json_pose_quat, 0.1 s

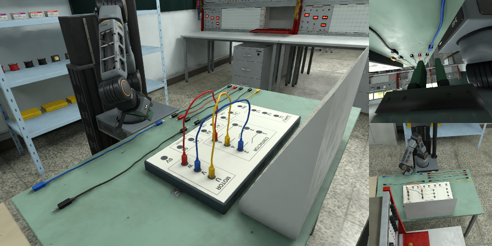R 300 -112 81, -19 67 -71, -96 -27 0, 22. Base. Camera 906 -589 431, -59 66 -46, 76 64 -5
{"arm": {"position": [0.300, -0.112, 0.081], "rotation": [0.228, -0.737, 0.560, 0.302], "gripper": 0.022}, "base": [0.000, 0.000, 0.000]}

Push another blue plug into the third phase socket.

{"arm": {"position": [0.289, -0.105, 0.066], "rotation": [0.279, -0.687, 0.586, 0.328]}}
